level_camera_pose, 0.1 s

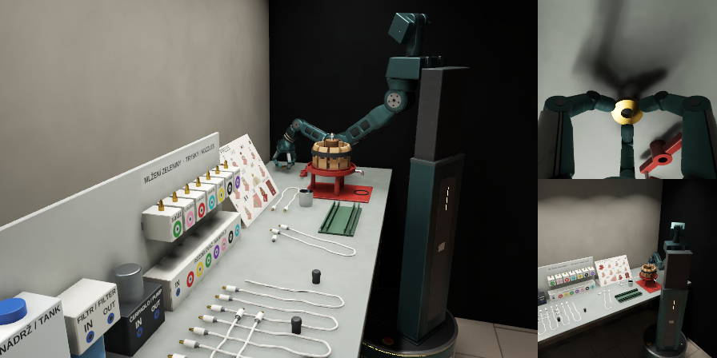R 86 620 2258, 0 100 0, 96 0 -29, 36, tips 0 -27 136, 23 13 135, -22 13 135. Base. Camera 637, 0 29 96, 100 1 0
R521655814500600500596500471036t500500500i500500500m500500500 B500500500

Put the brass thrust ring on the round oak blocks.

R526647810500600499598499482021t500505498i492496496m507495496
